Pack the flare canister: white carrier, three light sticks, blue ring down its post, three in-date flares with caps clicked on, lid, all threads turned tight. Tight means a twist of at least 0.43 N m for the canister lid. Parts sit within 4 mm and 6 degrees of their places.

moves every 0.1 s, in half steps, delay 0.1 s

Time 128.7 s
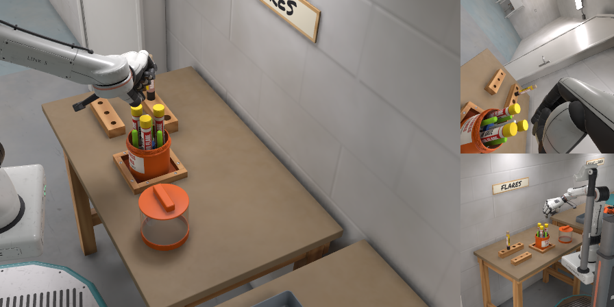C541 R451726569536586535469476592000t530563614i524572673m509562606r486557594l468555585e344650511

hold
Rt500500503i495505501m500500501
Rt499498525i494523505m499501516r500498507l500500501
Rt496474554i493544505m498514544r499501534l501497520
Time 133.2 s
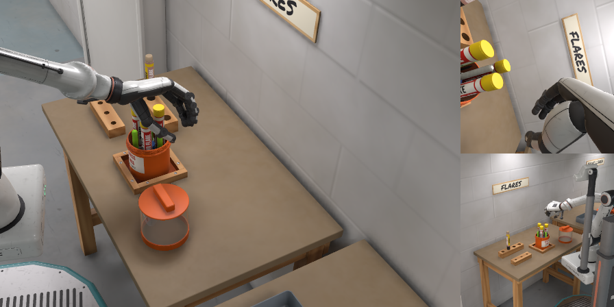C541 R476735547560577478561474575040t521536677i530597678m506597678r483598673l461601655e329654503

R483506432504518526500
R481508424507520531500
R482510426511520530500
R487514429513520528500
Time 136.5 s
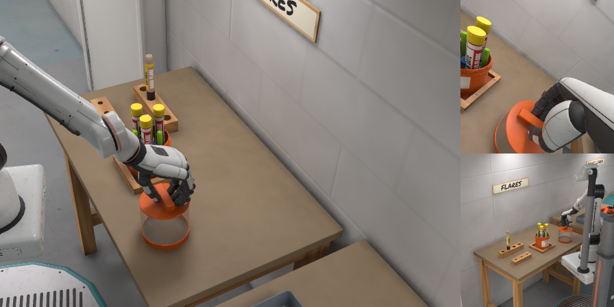C541 R469763515500600500587500548020t522549675i530590677m506590677r482588673l461591655e355649512

Rt501518494i499489497m501495498l500498500
hold
Rr500497499
Ri500488497m500495499
R498494501
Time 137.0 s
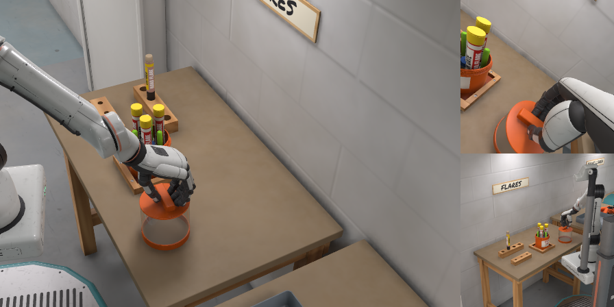C541 R469763515500600500587500548019t523549675i529589677m506589677r482587672l461589655e355649512

R498474501500496500500
R498448501500490500500t500519494l500499500
R497420505500484500500
R497400511500480500500
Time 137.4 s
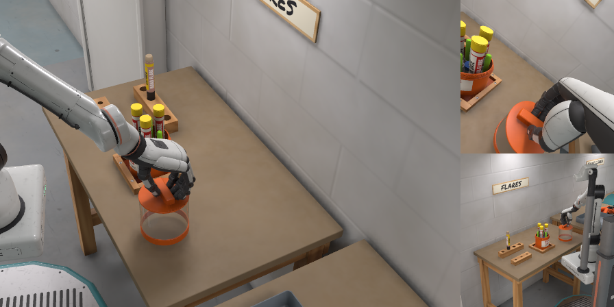C541 R469756516500600500585500553019t523549675i530589678m506589677r482587672l461588655e353649513

R494392523500478500500
R491394532501478502500
R488400543501478502500
R485404555501476502500
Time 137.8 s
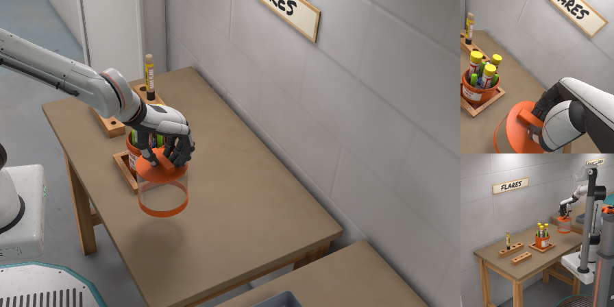C541 R468734521500600500575500566019t523549675i530589678m506589677r482587672l461588655e347650514

R482412564501476502500
R480418571501476502500
R476426578501478502500
R475430583502478501500
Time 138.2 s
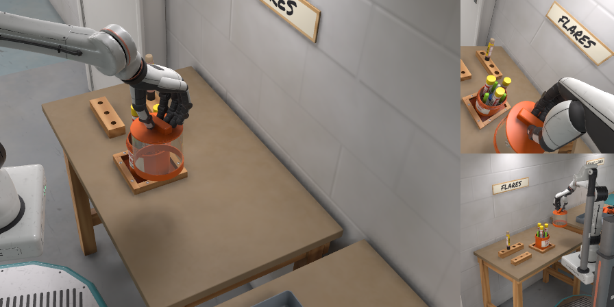C541 R464715536500600499562501578019t523549675i530589678m506589677r482587672l461588655e345650513

R476432585502478501500
R476438587502478501500
R474450594502476499500
R471468597502476499500
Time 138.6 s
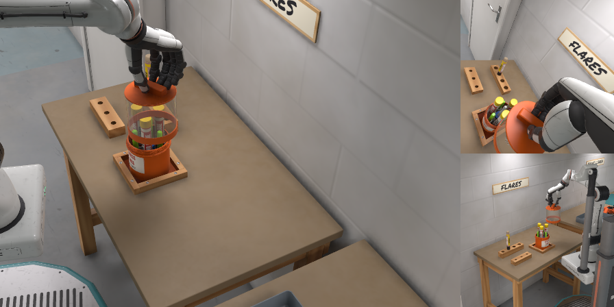C541 R458702555500600499548501588019t523549675i530589678m506589677r482587672l461588655e346650511

R471494597502476501500t499519494i500487496m500494498
R473514590504478501500
R481524568504484501500
R487520546504488501500
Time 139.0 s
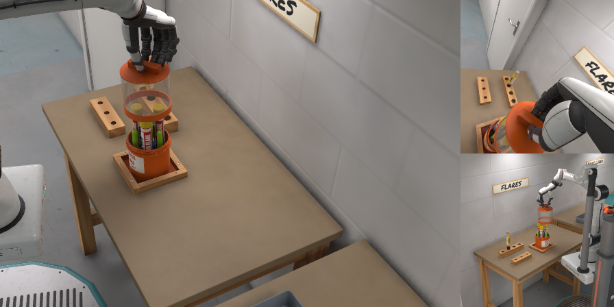C541 R453702575500600499532501595019t523549675i530589678m506588677r482587672l461588655e350649510

R492512521
hold
R499498498
hold
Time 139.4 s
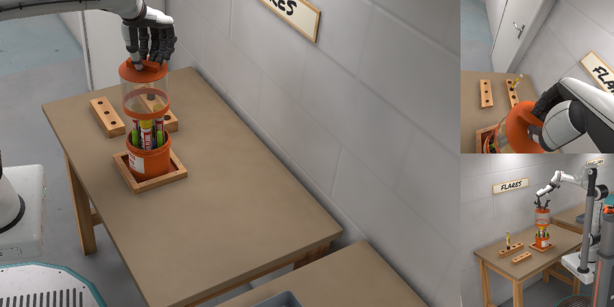C541 R451704579500600500529500596019t523549675i530589678m505588677r482587672l461588655e351649510

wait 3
R499498496
hold
Rt498520493r501498500
hold
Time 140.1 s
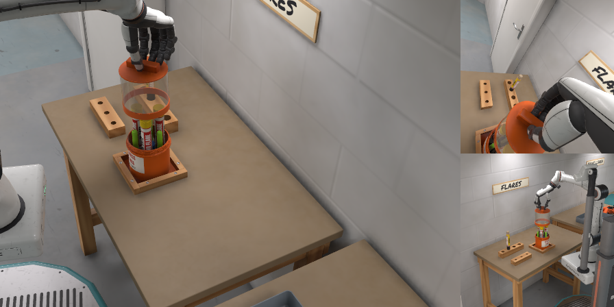C541 R451704579500600500529500596019t523549675i530589678m505588677r482587672l461588655e351649510

hold
R499516496
R499536496501500502500
R499552496
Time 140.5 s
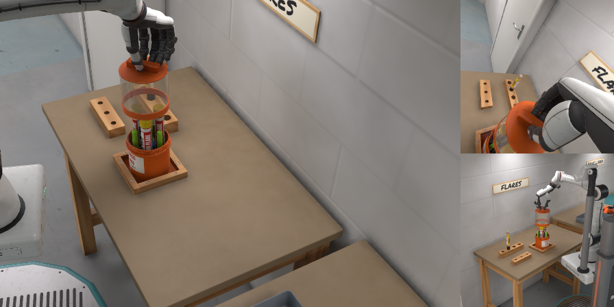C541 R451705579500600500529500596019t522549675i530589678m505589678r483588673l461588655e351649510

R499560498
R499570498500500500500
R499572498
R499562498
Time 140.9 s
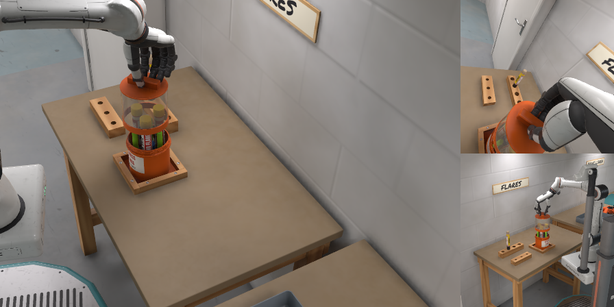C541 R451719579499600500529500596019t522549675i530589678m505589678r483588673l461588655e351649510

R499546496
R499532496
R498524499
R499520498499500498500
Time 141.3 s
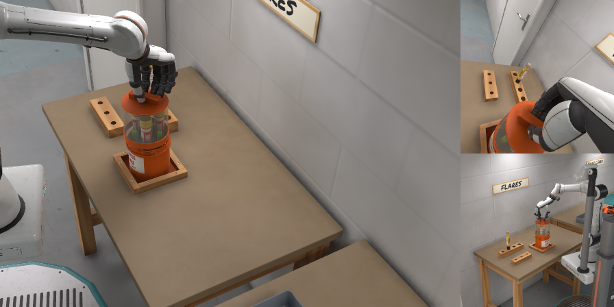C541 R451731578499600500529500596019t522549675i530589678m505589678r483588673l461588655e353649510

R501518498
R502520499
Rt502520493i499489497r500496499
R501518498498500501500
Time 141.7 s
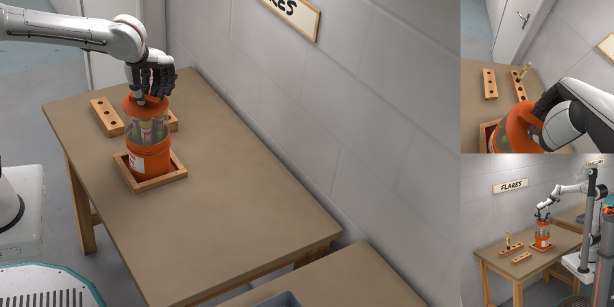C541 R451732579500600501529499596018t522549675i530588677m506588677r483587673l461588655e352649510

hold
R503518497498502501500t501523492i499488496r500496499
R503518497498518501500t502525491i499486496m500493498
R501518498500534500500t502526491r500495498
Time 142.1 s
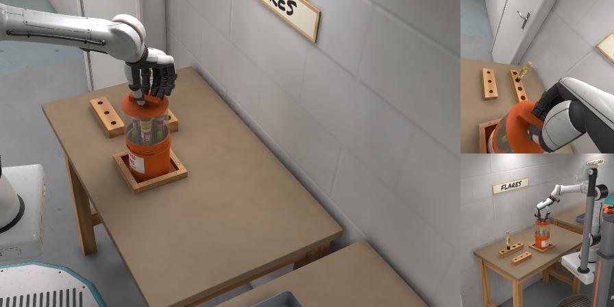C541 R452733578501600500531500595018t523549675i529589677m505588677r482587673l461588655e352649510

R498502501502544499500
R498502499500548500500
R498502499498548501500i500485495
R498502499499548498500
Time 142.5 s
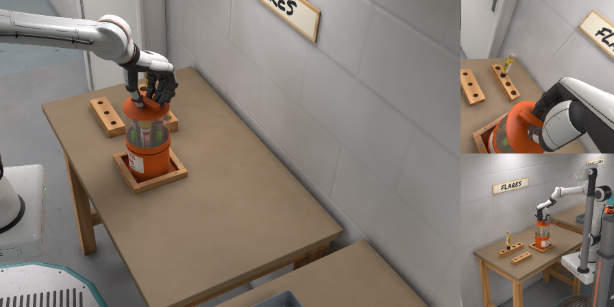C541 R452734578499600500560500580018t522549675i529589678m505588677r482587673l461588655e346650507

R498502499499546498500
R498500499499544498500
R498500501498544499500
R498500501498544499500
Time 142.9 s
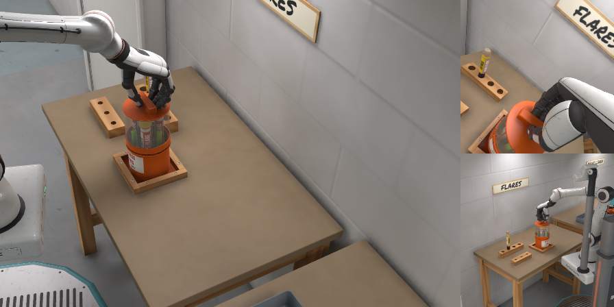C541 R452735578499600500584500555018t522549675i530589678m505588677r482587673l461588655e342651503

R498500499499546498500
R498500499499548498500
R498500501498550499500
R500500500498556501500
